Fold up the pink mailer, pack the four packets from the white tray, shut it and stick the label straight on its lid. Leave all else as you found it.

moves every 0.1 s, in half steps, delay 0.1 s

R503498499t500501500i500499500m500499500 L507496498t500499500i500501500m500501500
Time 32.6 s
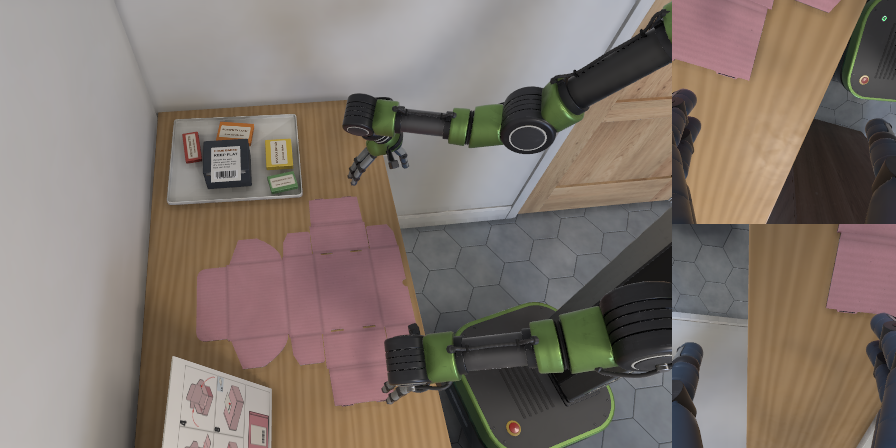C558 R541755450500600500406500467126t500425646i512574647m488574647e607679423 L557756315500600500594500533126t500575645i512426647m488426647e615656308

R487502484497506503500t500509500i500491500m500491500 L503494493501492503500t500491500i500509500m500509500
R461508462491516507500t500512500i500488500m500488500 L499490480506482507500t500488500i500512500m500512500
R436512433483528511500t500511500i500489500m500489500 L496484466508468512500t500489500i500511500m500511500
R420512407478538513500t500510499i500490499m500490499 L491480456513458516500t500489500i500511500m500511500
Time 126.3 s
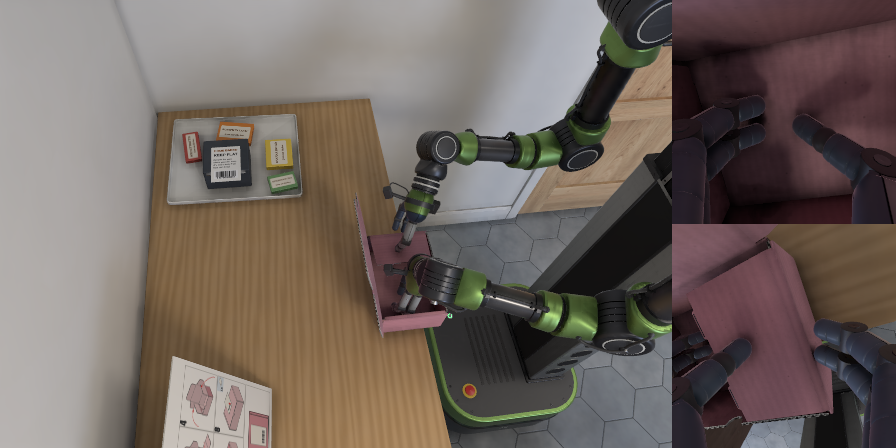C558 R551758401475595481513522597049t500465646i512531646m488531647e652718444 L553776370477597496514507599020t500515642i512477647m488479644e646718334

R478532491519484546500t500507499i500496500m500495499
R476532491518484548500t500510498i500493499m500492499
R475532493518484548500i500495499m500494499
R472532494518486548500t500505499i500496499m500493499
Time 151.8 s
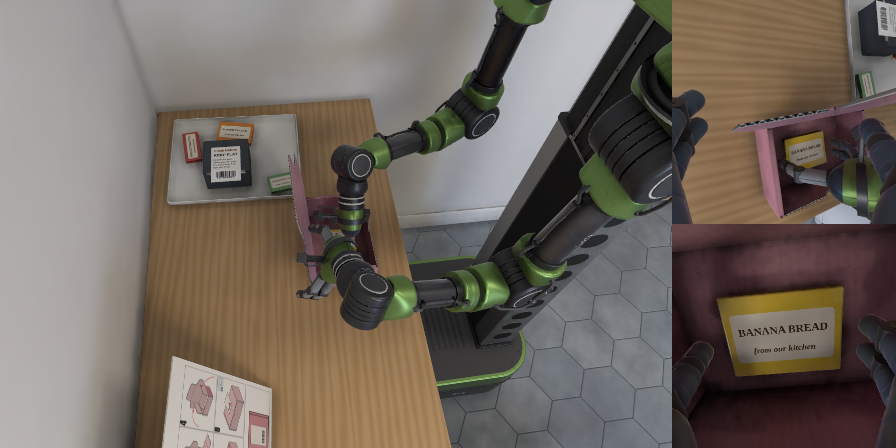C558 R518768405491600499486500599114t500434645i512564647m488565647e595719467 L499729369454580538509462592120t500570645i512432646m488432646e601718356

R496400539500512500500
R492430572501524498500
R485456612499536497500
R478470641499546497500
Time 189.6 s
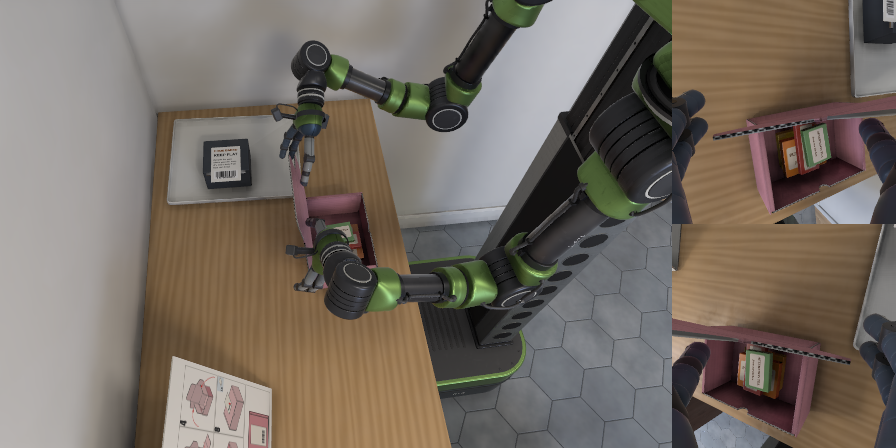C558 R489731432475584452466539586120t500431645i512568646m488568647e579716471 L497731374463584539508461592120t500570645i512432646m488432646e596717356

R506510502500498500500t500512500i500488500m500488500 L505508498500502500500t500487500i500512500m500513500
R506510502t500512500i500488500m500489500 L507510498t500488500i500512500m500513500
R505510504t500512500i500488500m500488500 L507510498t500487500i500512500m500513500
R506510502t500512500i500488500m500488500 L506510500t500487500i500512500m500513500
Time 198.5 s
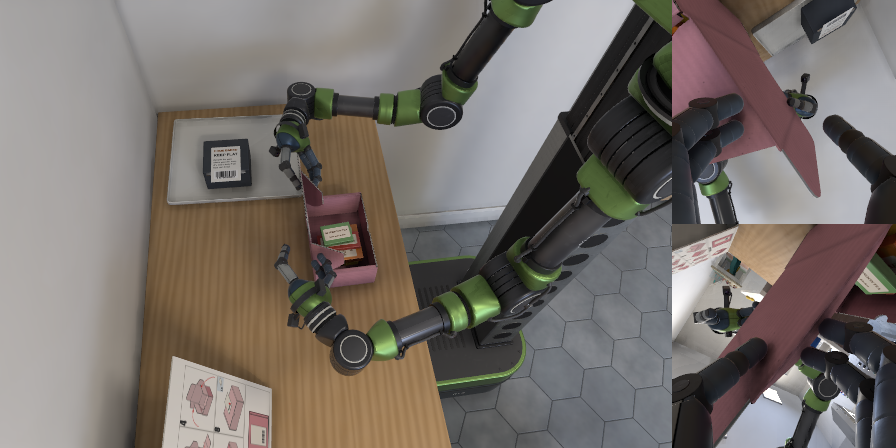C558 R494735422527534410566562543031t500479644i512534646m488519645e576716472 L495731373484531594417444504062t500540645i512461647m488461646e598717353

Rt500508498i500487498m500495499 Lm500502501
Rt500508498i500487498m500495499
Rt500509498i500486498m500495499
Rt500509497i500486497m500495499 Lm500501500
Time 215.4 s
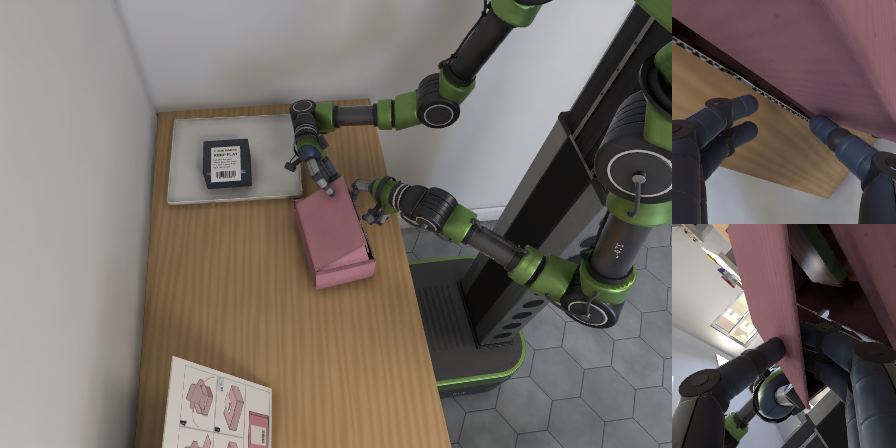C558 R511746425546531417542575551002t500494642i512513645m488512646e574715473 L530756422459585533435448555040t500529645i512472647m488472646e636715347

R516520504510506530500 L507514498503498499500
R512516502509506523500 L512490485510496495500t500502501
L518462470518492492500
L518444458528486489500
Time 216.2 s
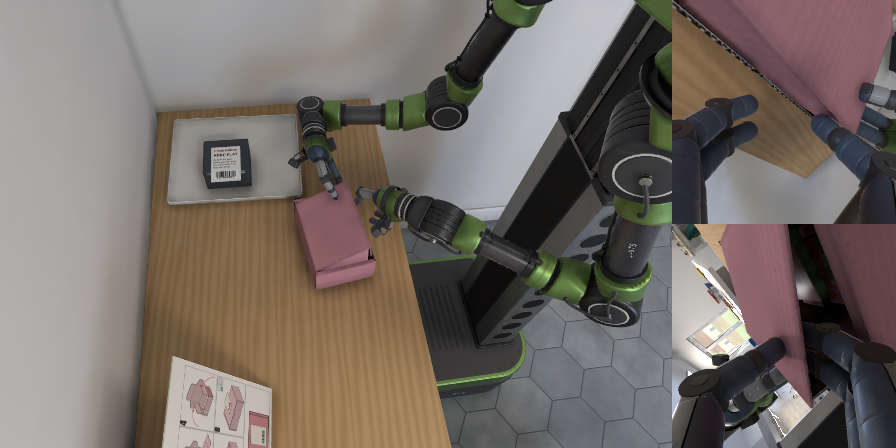C558 R513750426537543418529579554002t500493642i512513645m488512646e580717472 L533749415464582544426446539041t500530646i512472647m488472646e644713347

L484484447530476473500
L484504447523480474500
L484514451515484478500
L490514464508488484500
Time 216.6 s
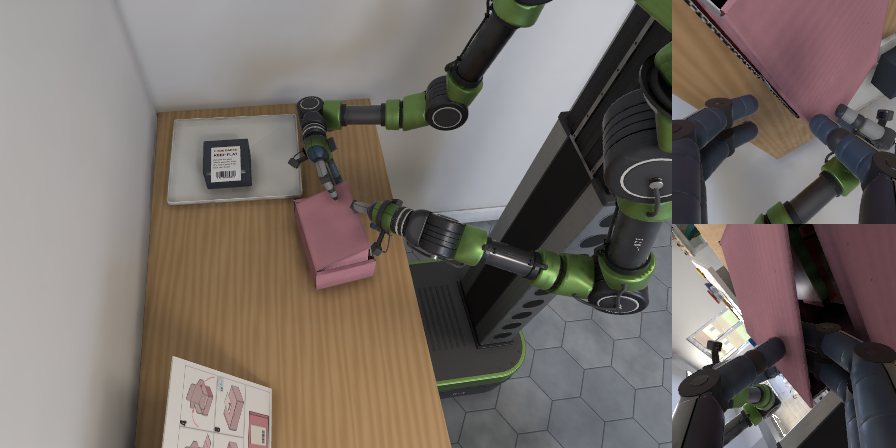C558 R513750426537543418529579554002t500493642i512513645m488512646e580717472 L531746407469578554414453520040t500529645i512472647m488472646e647713353

L495510479
hold
hold
hold
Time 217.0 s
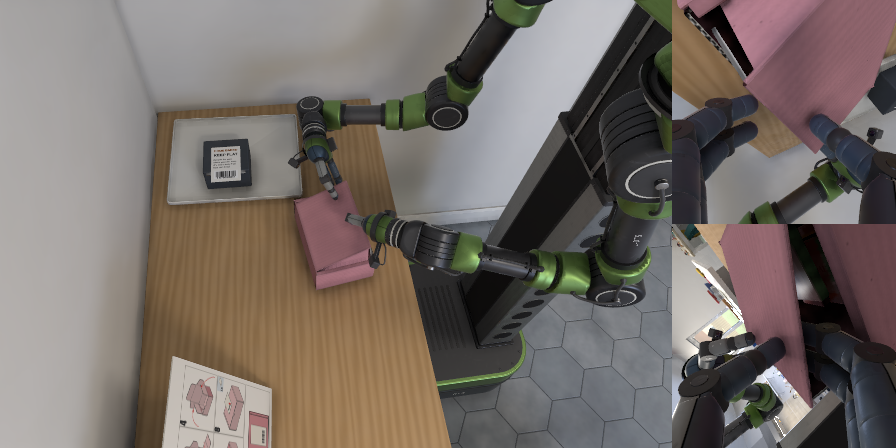C558 R513750426537543418529579554002t500493642i512513645m488512646e580717472 L529748403472578556410458513040t500529645i512472647m488472646e646713356

hold
R502498501t500505498m500486493 L502500501502500501500t500496500i500505500m500504500
R500494504500502500500t500500499i500499500m500499500 L502500501504500501500
R495490524502504501500t500498500i500502500m500501500 L502500501506498500500t500496500m500504500
R489484545502508501500t500497500i500503500m500502500 L504500501506498500500t500496499i500503499m500503499
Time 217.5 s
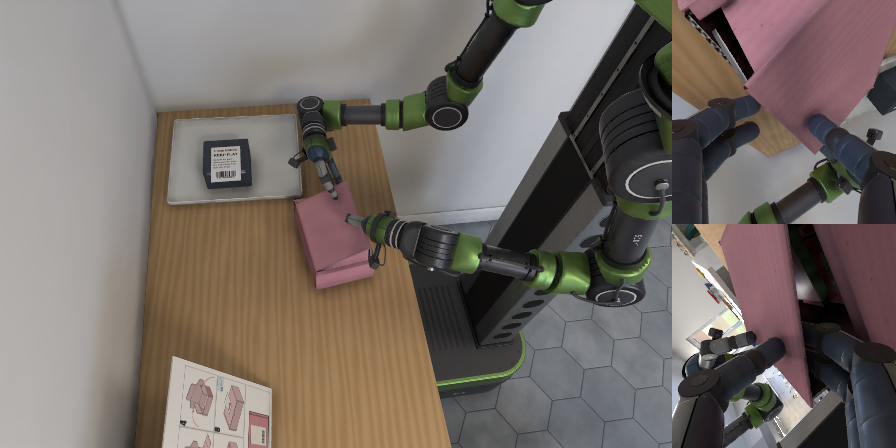C558 R513750426537543418529579554003t500493642i512513646m488513646e580717472 L529748403472578556410458513035t500527645i512475647m488474646e646713356

R482472568504512500500m500501499 L504502501506498500500t500496499i500503499
R479464578508516501500t500499500 Lt500494499i500504499m500503500
R473458577514518503500 L504502500506498500500
R465460568522516509500i500499499m500496498 L504504500m500502500
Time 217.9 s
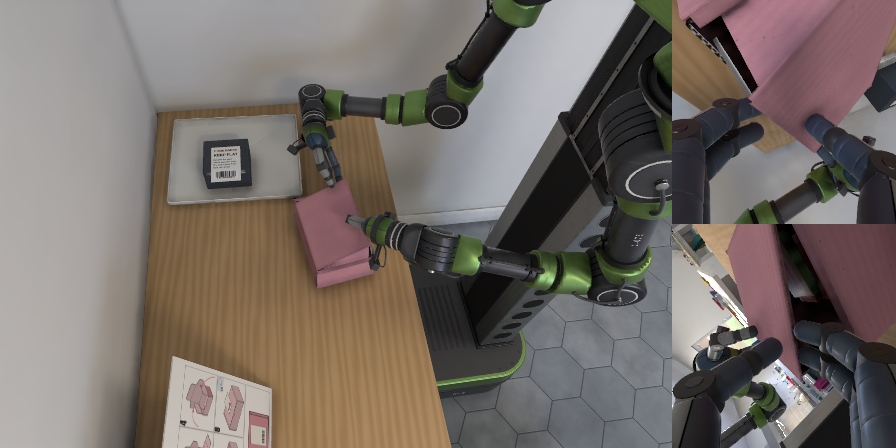C558 R510747435532545417532578554010t500490642i512516646m488518647e581717474 L529748403471576558410458511031t500525645i512478646m488477646e647713356

R452474542537506516500t500496501i500499500m500499500 L506510500m500502500
R440490516549494523500t500494503i500500501m500501501 L508518501t500495499i500503500
R430502497560486527500 L512526502500498500500m500502500
R427510489564484529500t500496502i500501501 L514534503498498499500t500495499i500503500
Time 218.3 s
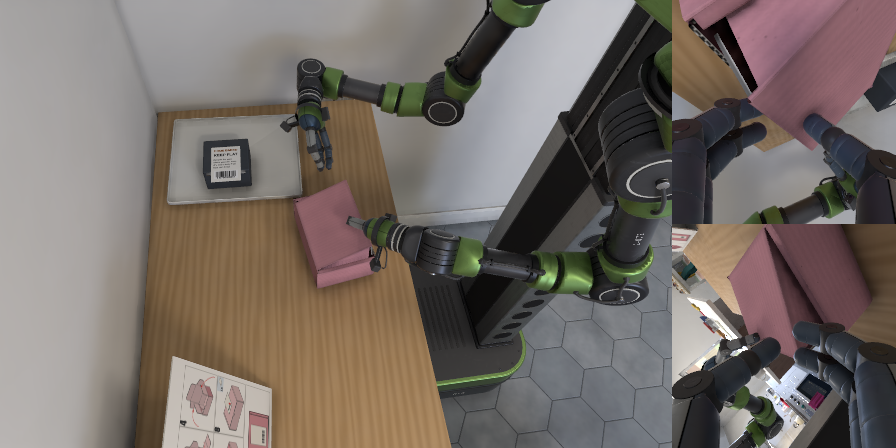C558 R503742443524560424530570565011t500487643i512515646m488515646e578716475 L530749403471575560410457509028t500524645i512479646m488480646e647713356

R426510487568484530500 L516538504496496499500
R427510485567482532500t500498500 L516540504t500497499
R427512485567482532500 L514534503496498499500t500498500i500501500m500499500
R427514483567482532500 L510536502t500499500i500497501
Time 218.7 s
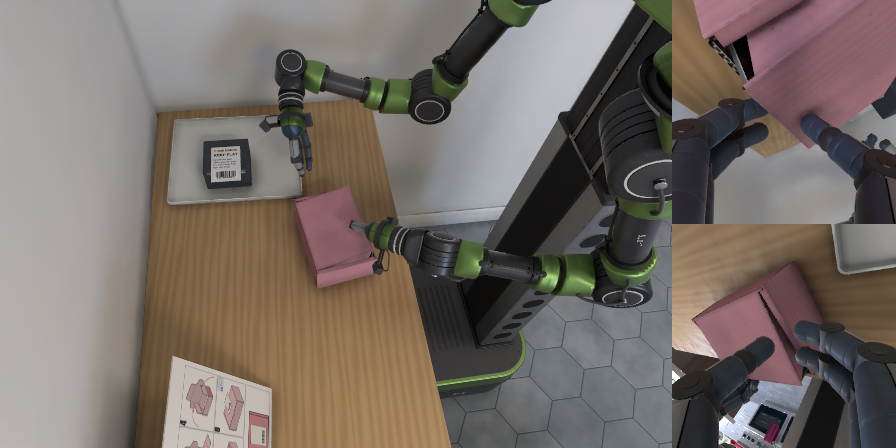C558 R491745442519586453514545588016t500484645i512516646m488516647e568713474 L531754404470575558410458508023t500522645i512483645m488481646e649712355

R425516484567482532500 L506538502t500499500
R425516484568482530500 L504540501m500499500
R423516483568484530500 L500536500
R424518481568484530500 L498528499t500498500i500486508m500499501
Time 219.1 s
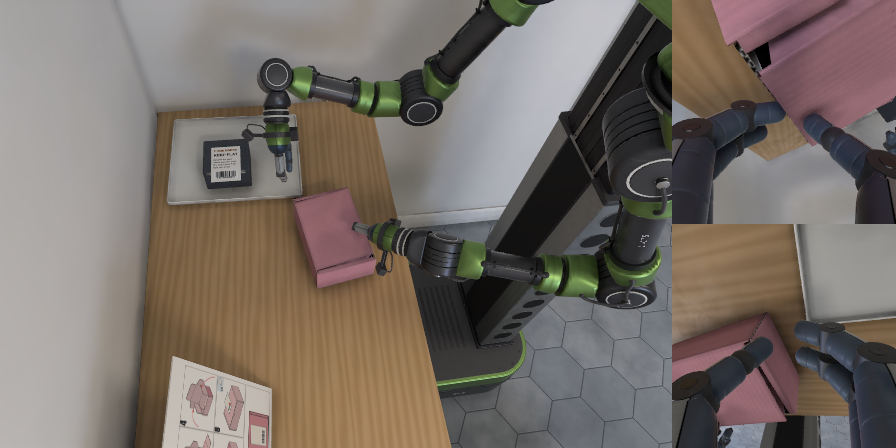C558 R479748441506599488499512599017t500483645i512516646m488516647e560710468 L533757404470576558410458508020t500524645i512494638m488480646e650712354

R424518481567482532500 L497500497494504498500
R424520481567482532500 L493468497492510499500t500499500i500481510m500498501
R425518482567482532500 L486436492487520499500t500501500i500488504m500498500
R433516485565482531500 L482430485479532498500t500501500
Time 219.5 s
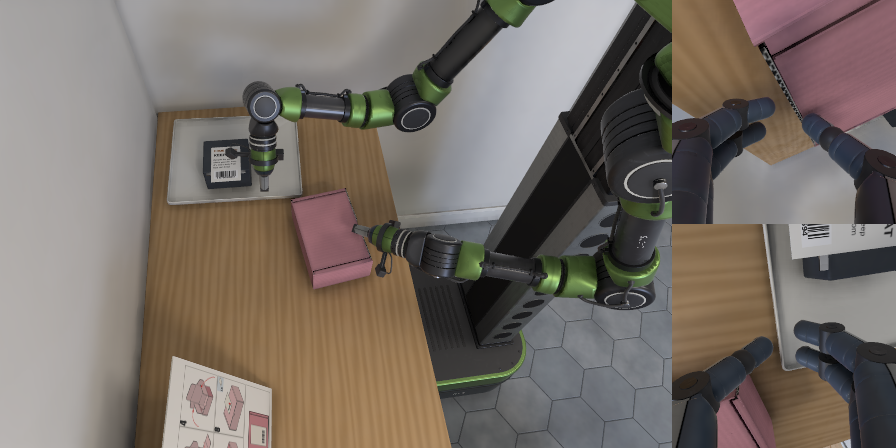C558 R466752439490596525491474596017t500483645i512516646m488516647e554707460 L533758404471577556410459510025t500523645i512482646m488479647e649712354

R454508491547486522500 L489450485481530499500t500501500
R474504494
R490502498512496507500
hold
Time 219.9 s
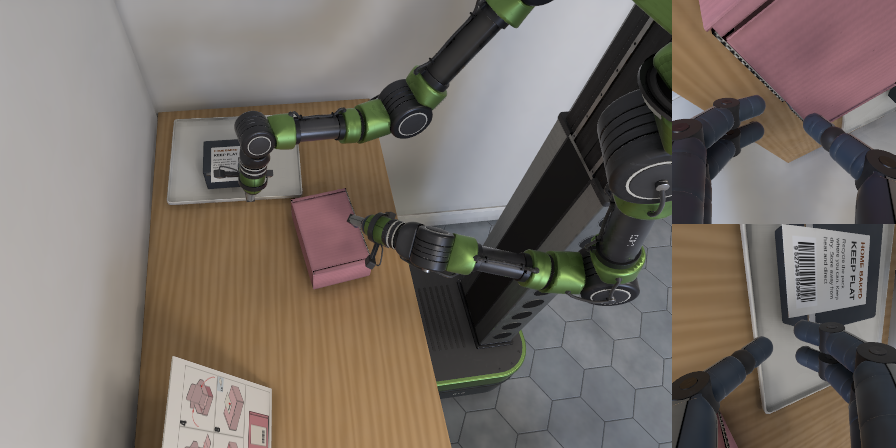C558 R457753438475583549489447584017t500483645i512516646m488516647e550703453 L530749401479582553412461527030t500524646i512477647m488477647e644714357

hold
hold
hold
R472510496527492513500 L482486487484528498500
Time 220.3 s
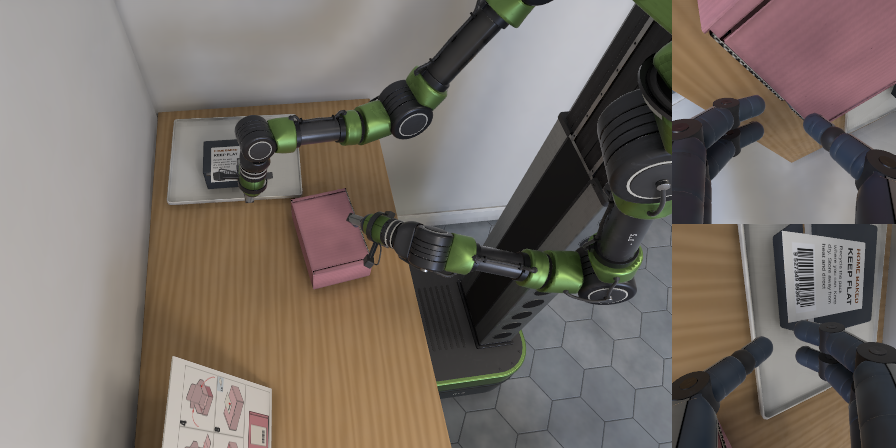C558 R457754438474582551489445583017t500483645i512516646m488516647e551703453 L530749401480583552412461528030t500524646i512477647m488477647e643714358

R439520492556486526500 L463474473465556495500
R422526485571480532500 L447462458453576493500
R439518485555484525500 L447462454453578493500
L451464455455574494500
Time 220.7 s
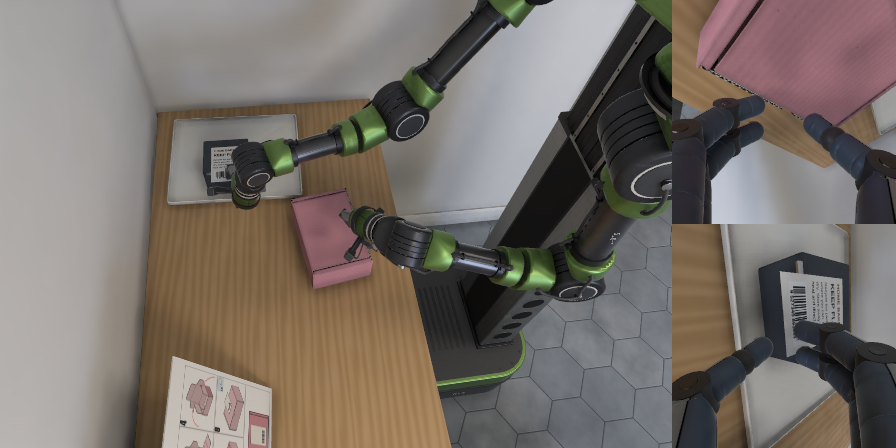C558 R448756437462562568492424565017t500483645i512516646m488516647e547699447 L525745397495591541424470557030t500524646i512477647m488477647e630718360

R491500496512494507500 L457464460457570494500
R502496501 L462464466459568495500
L463466469460566493500
L464470471464560493500
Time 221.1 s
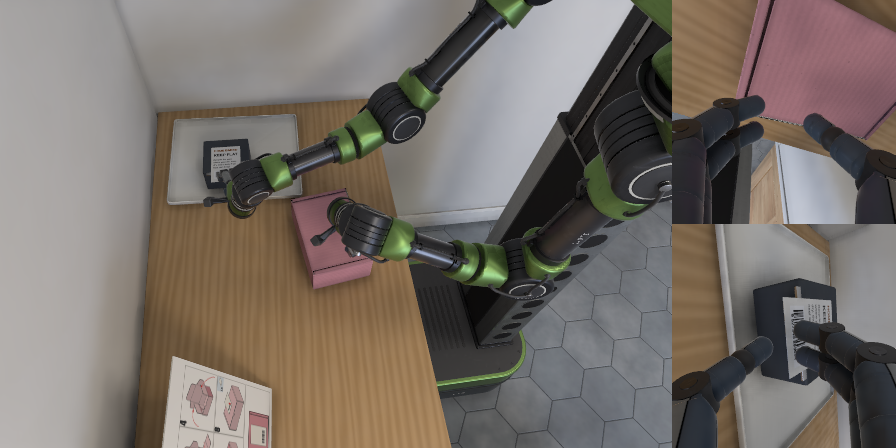C558 R445757436457554572493418557017t500483645i512516646m488516647e544696443 L518740390509598518451488587030t500524646i512477647m488477647e606718361

L472478479474542494500
L485488488
hold
hold
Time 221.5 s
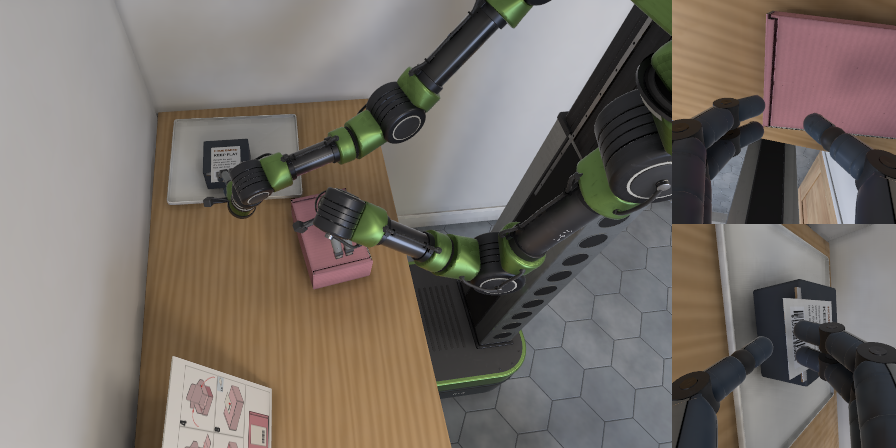C558 R444757436457554572493418557017t500483645i512516646m488516647e544696443 L514738387513599502472502596030t500524646i512477647m488477647e591716363

hold
hold
R501506515t500495500i500505500m500505500
R497510529
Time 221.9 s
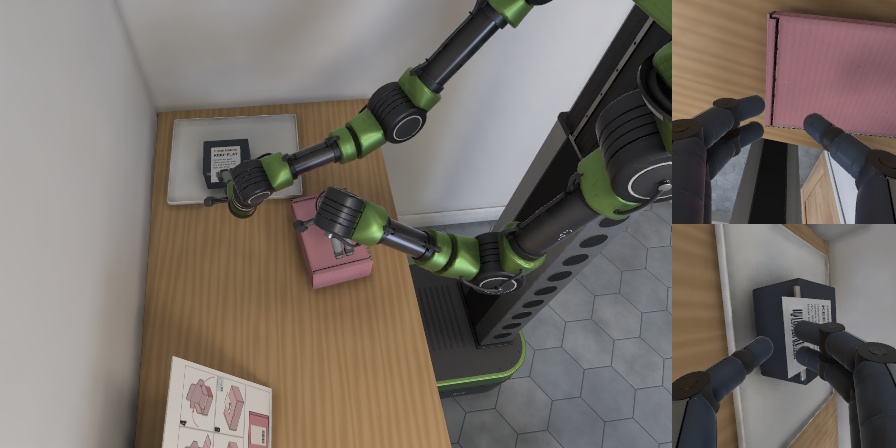C558 R445757436457554572493418557017t500482645i512516646m488516647e544696443 L514737387514599502472502596030t500524646i512477647m488477647e591716363

R498512540
R497508542
R497504542
R498500538
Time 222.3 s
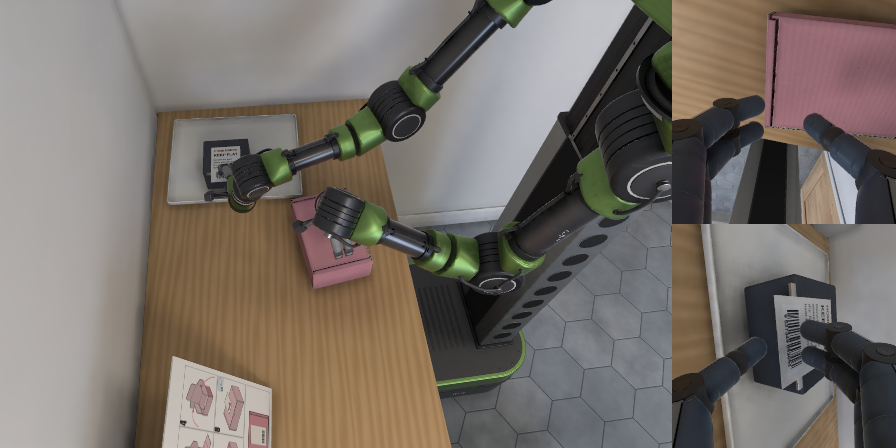C558 R444759442457554572493418557026t500478645i512521647m488521647e545697446 L514737387514599502472502596030t500524646i512477647m488477647e591716363

R498498527
R501498515
hold
hold
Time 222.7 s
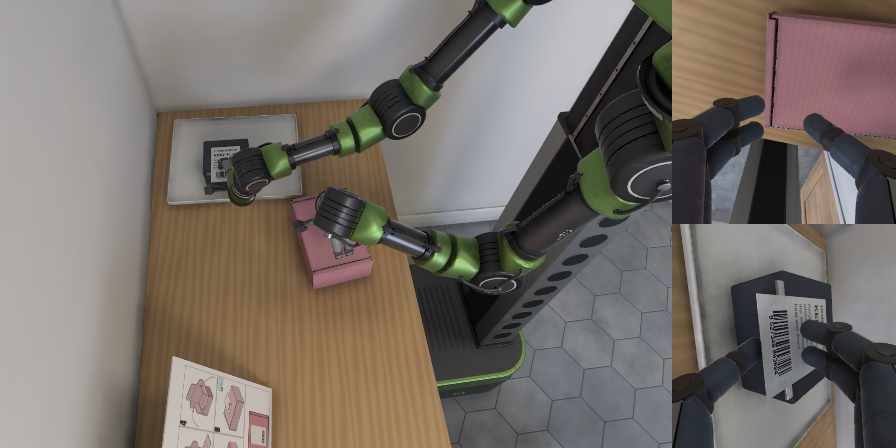C558 R443759446457554572493418557027t500478645i512521647m488521647e545698448 L514737387514599502472502596030t500524646i512477647m488477647e591716363

hold
R503496499t500504500i500495500m500495500
R503494499
R503492497t500504500i500495500m500495500
R503490497t500504500i500495500m500495500
R503490497t500504500i500495500m500495500
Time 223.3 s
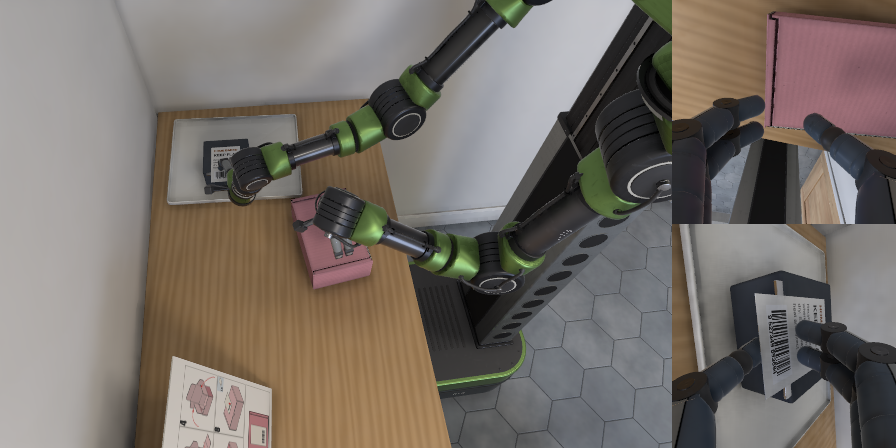C558 R444758446457554572493418557019t500481645i512517647m488517647e546699448 L514737387514599502472502596030t500524646i512477647m488477647e591716363

R503490497t500504500i500495500m500495500
R503492497t500504500i500495500m500495500
R503492499t500504500i500495500m500495500
R503492499t500504500i500495500m500495500
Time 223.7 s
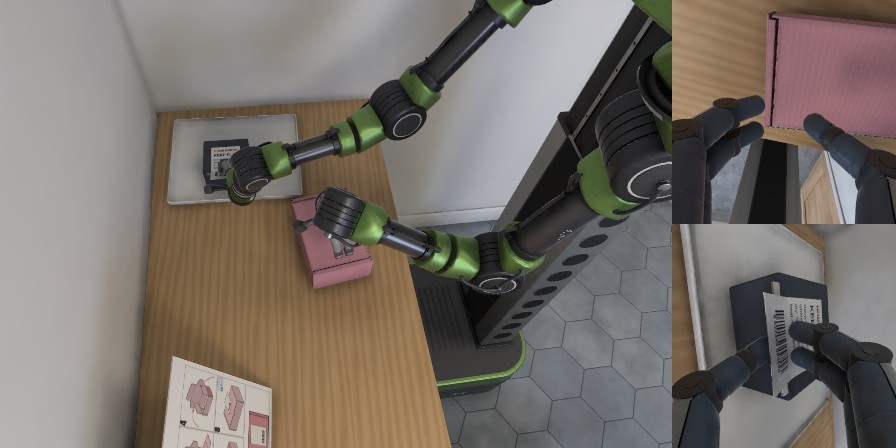C558 R444757445457554572493418557009t500486645i512512647m488512647e546699448 L514737387514599502472502596030t500524646i512477647m488477647e591716363

R503492499t500504500i500495500m500494500
R503492499t500504500i500495500
Rt500505500
Rt500505500m500499499
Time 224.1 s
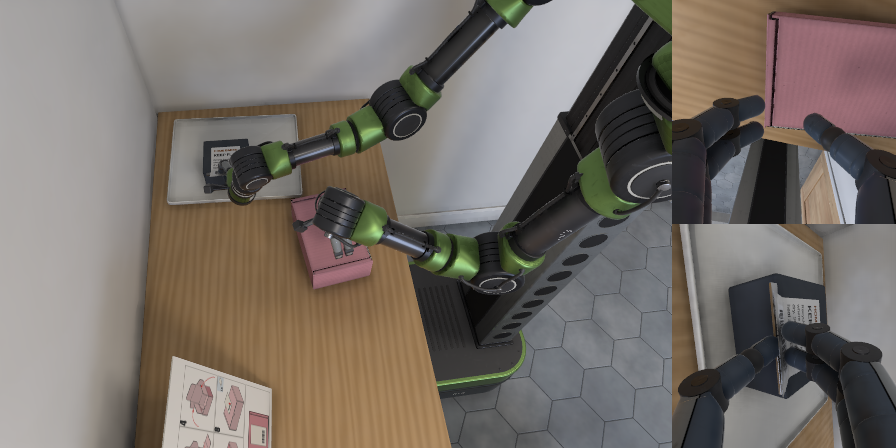C558 R444756445457554572493418557000t500490645i512506647m488506647e546699448 L514737387514599502472502596030t500524646i512477647m488477647e591716363

Rt500503498i500497498m500496498
Rt500506497i500494497m500493497
Rt500510494i500490495m500489495
R503496499i500491496m500490496
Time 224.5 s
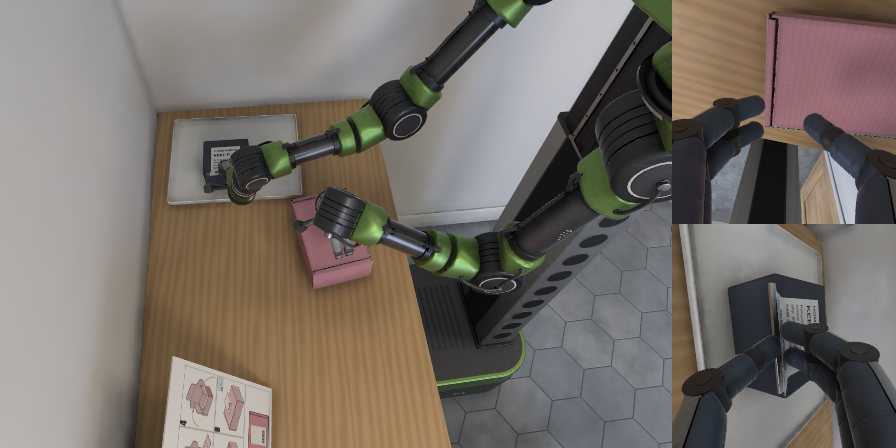C558 R444756445457554572493418557000t500491646i512506647m488506647e546699448 L514737387514599502472502596030t500524646i512477647m488477647e591716363

R503488499
R503478499
R502460501
R502444505
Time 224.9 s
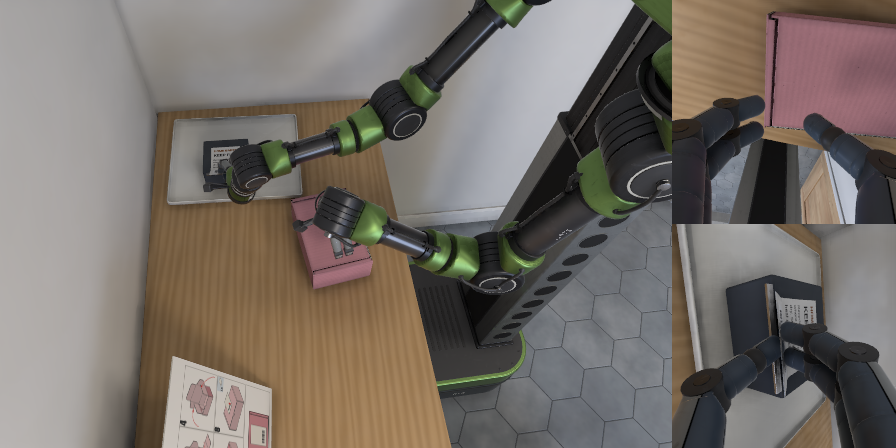C558 R444754445457554572493418557000t500492645i512505646m488505647e546699448 L514737387514599502472502596030t500524646i512477647m488477647e591716363

R501428509t500509496
R501420513
R506418513502498501500
R515424512502494501500 L499498504
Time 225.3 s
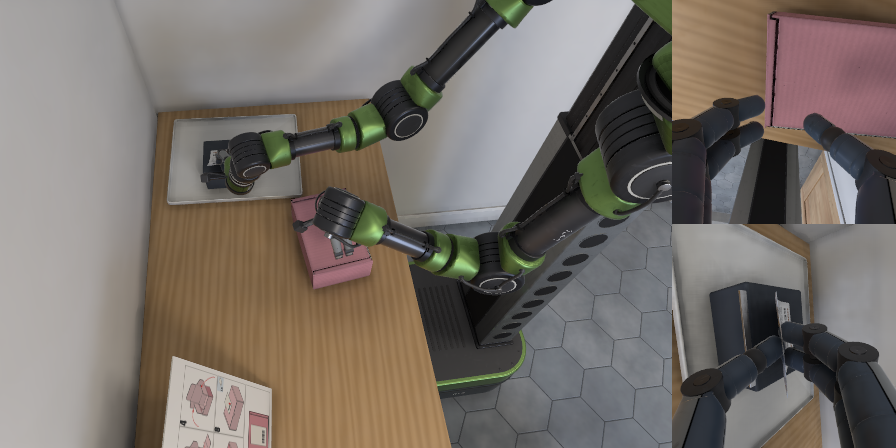C558 R444745446457554572493418557000t500492645i512505646m488505647e547700448 L514737387514599502472502596030t500524646i512477647m488477647e591716363

R546442503500476500500 L494498510
R580462492500458500500 L488498519
R613478485500442500500 L484498526
R632486480501432498500 L482498531
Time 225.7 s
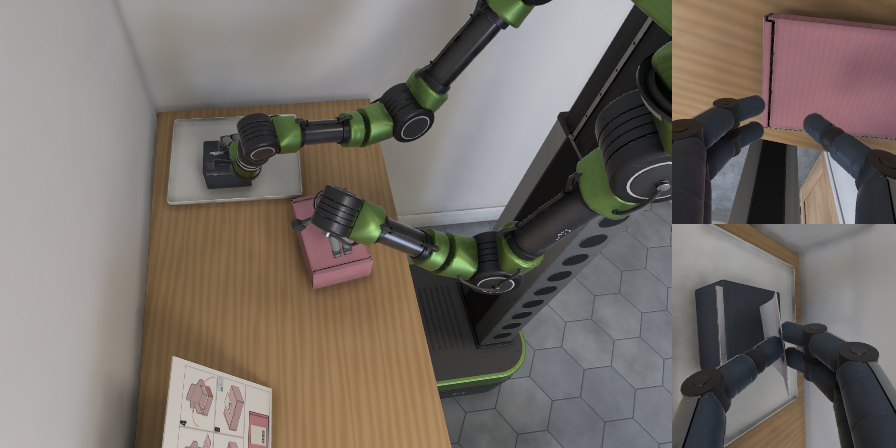C558 R448735446449555567487419556000t500492644i512505646m488505647e554705451 L513738388514599502472502596030t500524646i512477647m488477647e590715363

R639490478501426498500 L480498535
R640494474501424498500 L478498535
R639496472501424498500 L476500534
R638498469502424501500 L476500534
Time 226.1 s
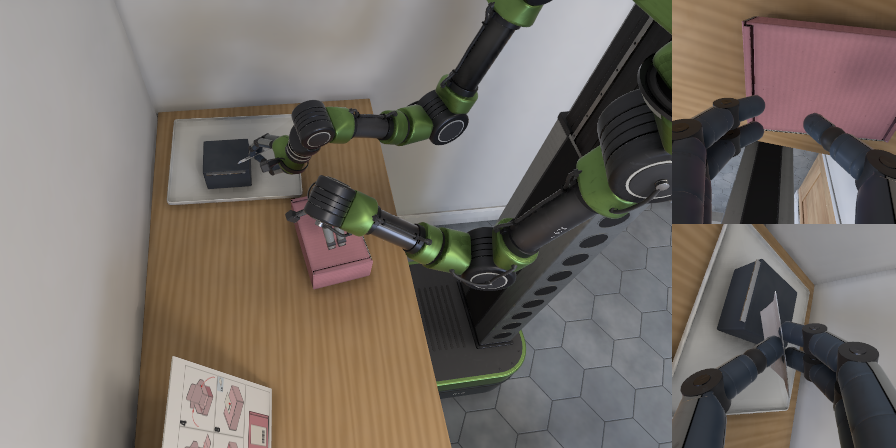C558 R469733442428555543466419547000t500492644i512505646m488505647e577716460 L510737393514599502472502596030t500524646i512477647m488477647e586714365

R636500469502424501500 L477500532
R634502468502424501500 L479498533
R631504466500424500500 L479498533
R625508464500424500500 L479498533
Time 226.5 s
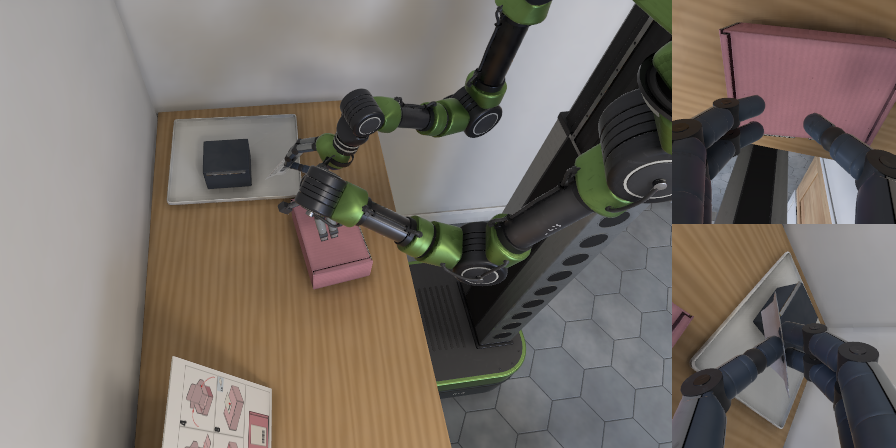C558 R489733436417555511450419529000t500492644i512505646m488505647e600719470 L506737398514599502472502596030t500524646i512477647m488477647e582713366

R613510456500424500500 L476498534
R597512447500424500500 L476498534
R572512435499428502500 L479500533
R544512429497434501500 L480498531
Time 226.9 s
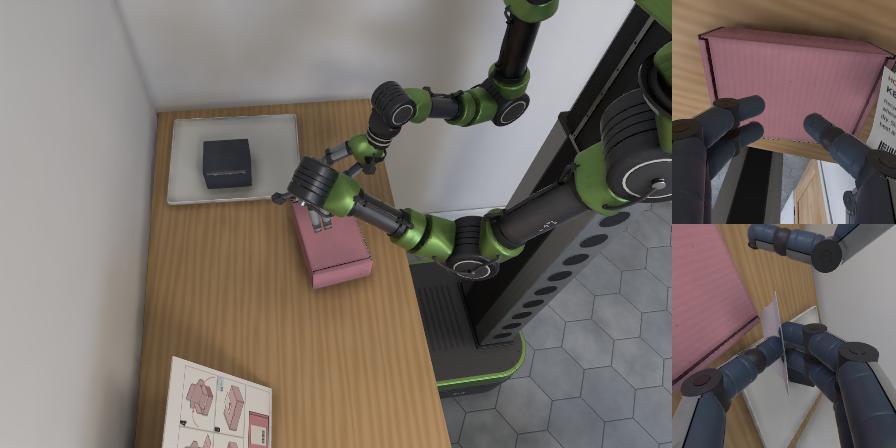C558 R508735429420555476442419506000t500492644i512505646m488505647e616717478 L502737404514599501472502596030t500524646i512477647m488477647e579711369

R513510428497442501500 L481500527
R490506432497454501500 L484498524
R484502451498470499500 L490498515
R489498472498484499500
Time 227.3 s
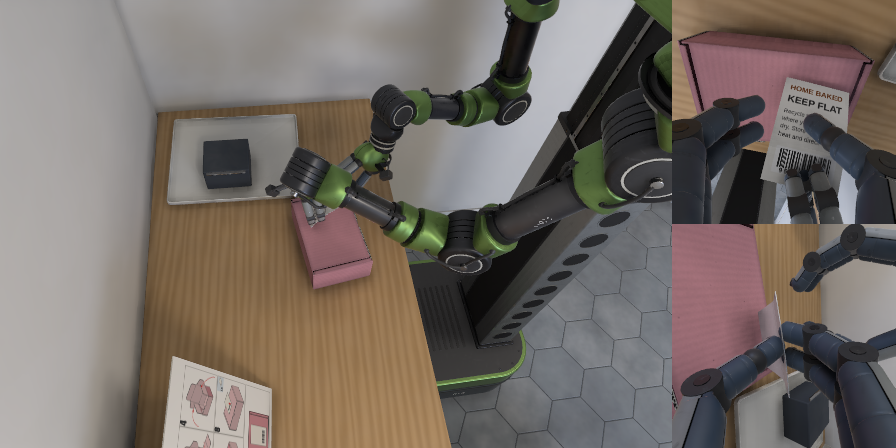C558 R512737417432554451444418488000t500492644i512505646m488505647e615717477 L499737408514599501472502596030t500524646i512477647m488477647e575709371

hold
R501498496
hold
hold
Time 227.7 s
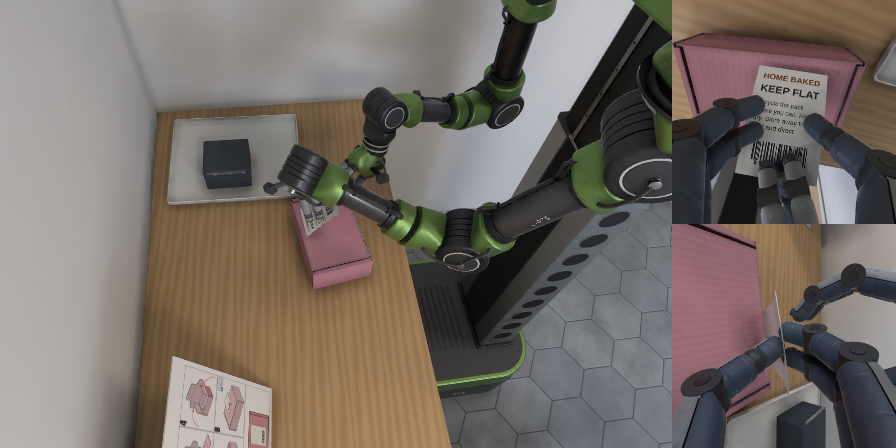C558 R510737414436554446445418484000t500492644i512505646m488505647e612718476 L498737409514599502472502596030t500524646i512477647m488477647e575709371

hold
hold
hold
R501500498t500508497i500491496m500491496
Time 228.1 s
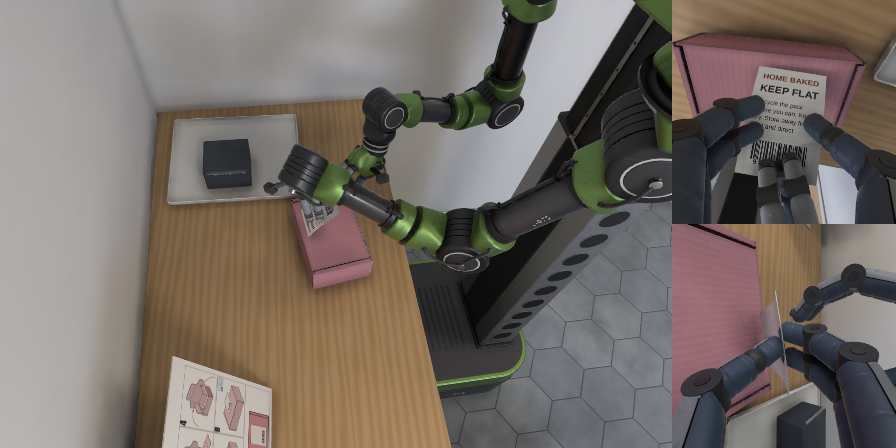C558 R510737413436554446445418484000t500492644i512505646m488505647e611718476 L498737409514599502472502596030t500524646i512477647m488477647e575709371

hold
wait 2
R506506502493498506500
R508514507487496512500 L502500501
R510522508482494513500 L502504501
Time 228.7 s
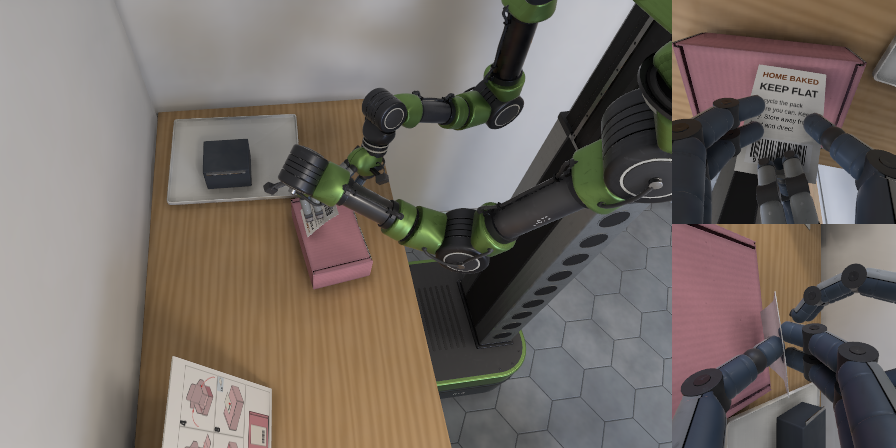C558 R510737413435553445445418485000t500492645i512505646m488505647e612718476 L498737409514599502472502596030t500524646i512477647m488477647e575709371

R510524508484494513500 L506508502
R510526506 L508516501
R511526504 L508522501
R516528504497500501500 L510526502
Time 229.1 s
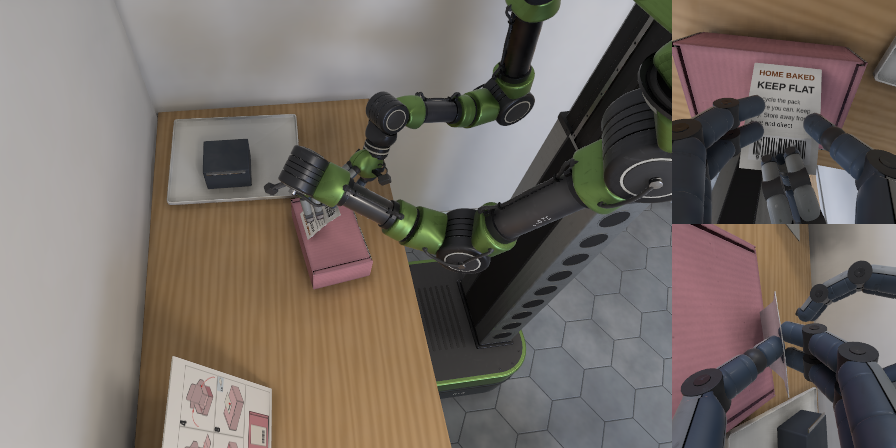C558 R511740414434544439451413490000t500492645i512505646m488505647e619716478 L498739410514599502472502596030t500524646i512477647m488477647e575709371

R518528505499500497500 L510526502
R518530505502500490500 L512526502
R516532504504500484500 L512526502
R512532502509500478500 L512528502
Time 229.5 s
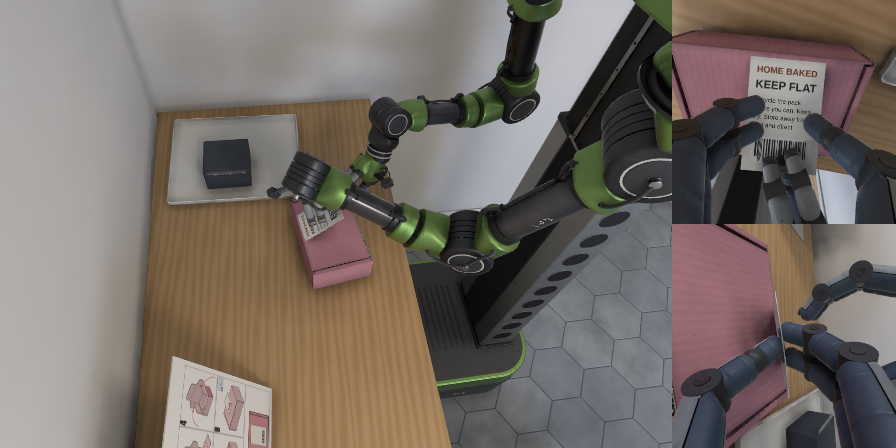C558 R513745415434544439450414491000t500492645i512505646m488505647e621716479 L499743410514599502472502596030t500524646i512477647m488477647e577710371

R510530502510500474500 L510528502
R508528501509500471500 L510528502
R508526501508500473500 L511528504
R508520501506500479500 L513532505
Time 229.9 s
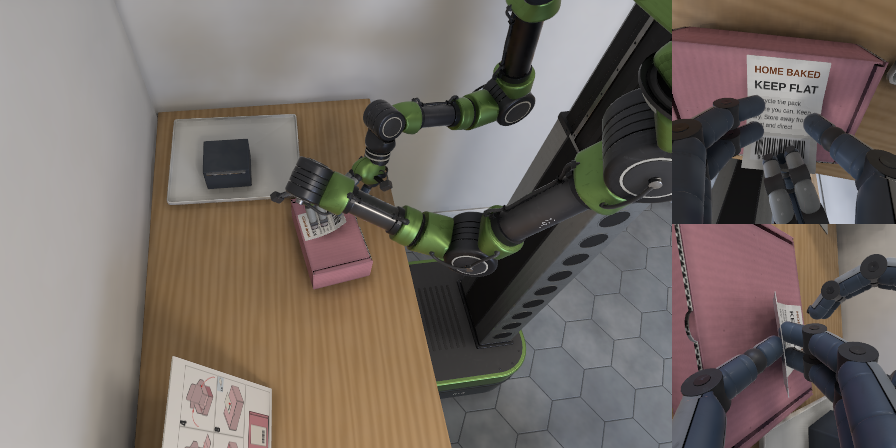C558 R515750416441555441440421487000t500492645i512505646m488505647e617717477 L501747410514599502472502596030t500524646i512477647m488477647e579711370

R506512500505500487500 L518536505
R506506500503500493500 L520538503
L518536503
L514530503
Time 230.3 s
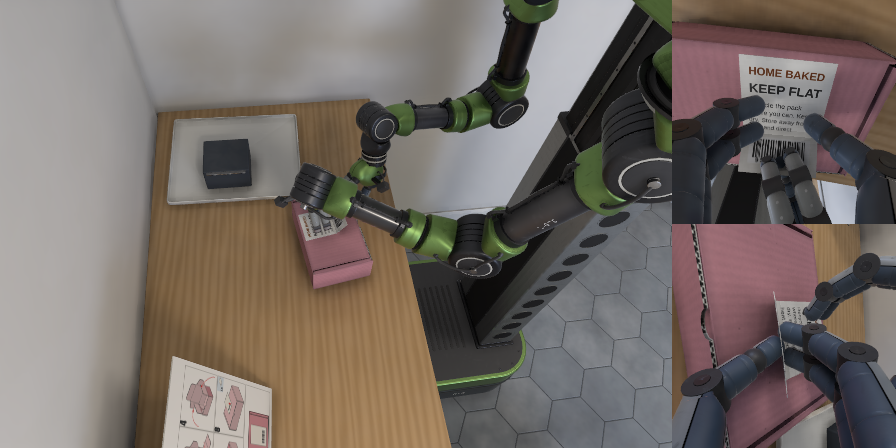C558 R516753416446562443432428485000t500492645i512504646m488505647e614717476 L503753411514599502472502596030t500524646i512477647m488477647e582712370

Rm500490495 L508526501
L504520500
hold
Li500501501
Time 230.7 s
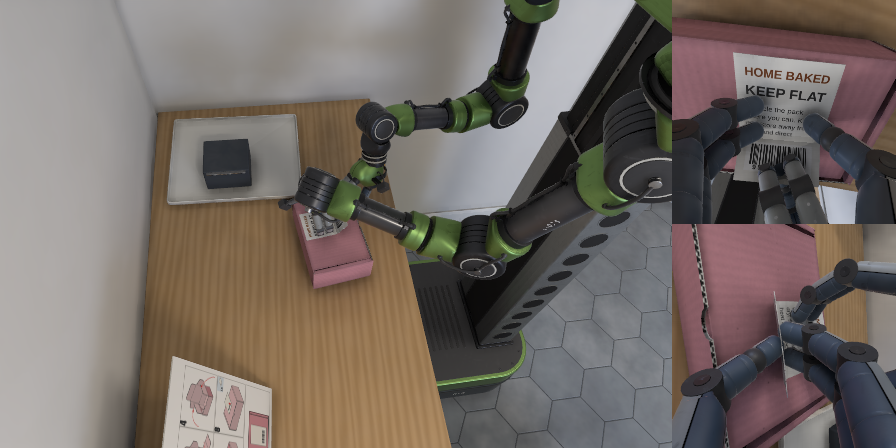C558 R516754416447563443432428485000t500491645i512504646m488504647e614717476 L504756412513599502472502596030t500524645i512476646m488477647e584713370

hold
Li500499501m500501500
Lt500497499i500502500m500503499
R500500500 Lt500494499i500504500m500506499
hold
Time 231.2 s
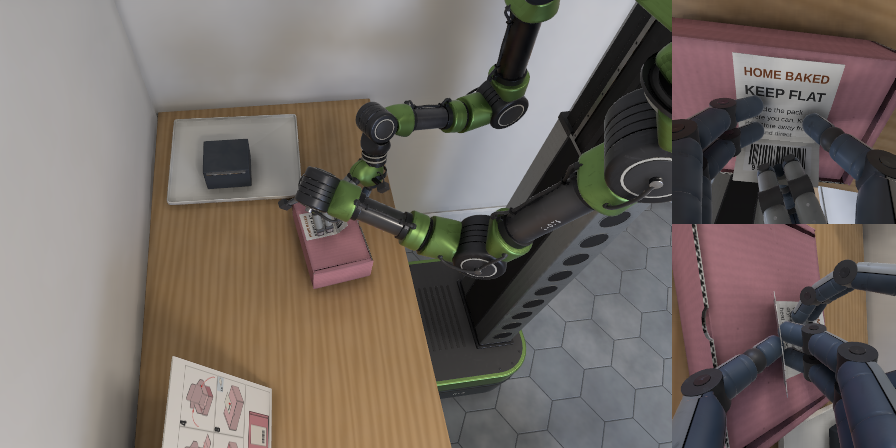C558 R516754416447563443432428485000t500491645i512504646m488504647e614717475 L504756412513599502472502596030t500523645i512476645m488478646e584713370

Lt500494499
Li500505500
Rt500507497i500493497m500492496 Lt500498500m500500499
Rt500503499i500497499m500497499 L504518500t500501500i500503501m500498500
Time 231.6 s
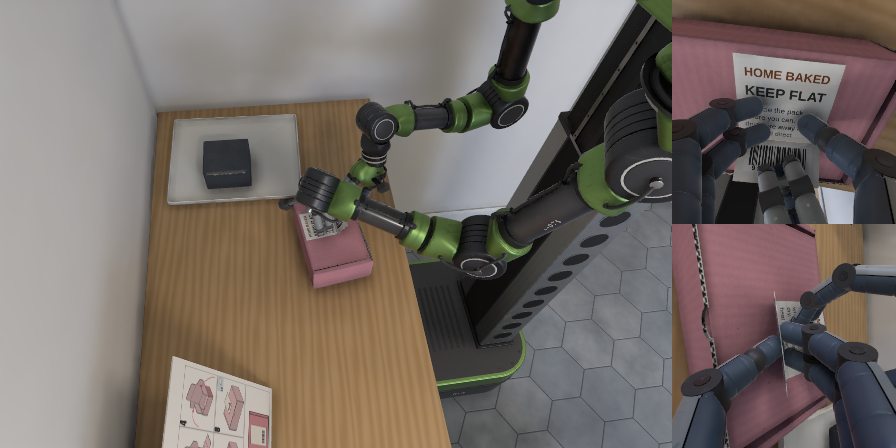C558 R516754416447562443432428485000t500492645i512504646m488504647e614717475 L504756412513599501472502596022t500519644i512476645m488483646e584713370

Rt500499500i500501500m500501500 L504522500m500497500
Rt500498500i500502500m500502500 L506526500t500503501i500502501m500497501
Rt500497500i500503500m500503500 L506528500i500501502m500497501
R508494501t500496500i500504500m500504500 Li500502502m500499501
R518488505t500493500i500508500m500508500 L506528500t500502501
